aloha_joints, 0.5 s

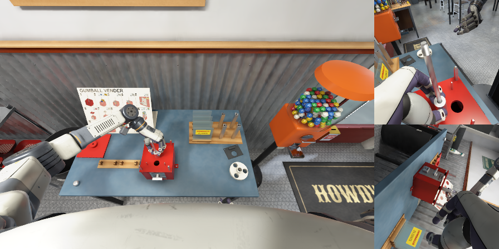R joints 14 53 -116 107 -95 -67 46, 205 -159 159, 93 -3 -35, 3 100 0, 7, tips 15 31 125, 15 63 126, 6 43 74, -10 40 66, -21 39 60. L joints 42 37 -67 75 104 -76 -62, 415 147 191, -46 -2 -89, 4 100 -4, 14, tips 15 -30 125, 24 -59 127, 6 -58 126, -10 -43 56, -22 -41 51. Torso joints 945. Base. Head 0 56. Camera 121 0 865, 56 0 -83, 0 -100 0
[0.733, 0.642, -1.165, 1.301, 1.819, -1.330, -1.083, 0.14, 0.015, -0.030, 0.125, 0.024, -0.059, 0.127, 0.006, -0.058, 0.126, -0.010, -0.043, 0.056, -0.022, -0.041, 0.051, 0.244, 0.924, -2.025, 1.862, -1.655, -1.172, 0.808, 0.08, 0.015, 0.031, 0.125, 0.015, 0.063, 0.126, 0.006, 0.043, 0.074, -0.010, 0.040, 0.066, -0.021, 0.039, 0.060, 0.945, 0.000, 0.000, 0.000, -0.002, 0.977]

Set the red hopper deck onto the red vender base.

[0.725, 0.630, -1.166, 1.276, 1.814, -1.326, -1.102, 0.00, 0.016, -0.035, 0.124, 0.024, -0.056, 0.126, 0.006, -0.056, 0.125, -0.011, -0.043, 0.055, -0.021, -0.041, 0.051, 0.244, 0.924, -2.025, 1.862, -1.655, -1.172, 0.808, 0.08, 0.015, 0.031, 0.125, 0.015, 0.064, 0.126, 0.006, 0.043, 0.074, -0.010, 0.040, 0.066, -0.021, 0.040, 0.060, 0.946, 0.000, 0.000, 0.000, -0.003, 0.977]
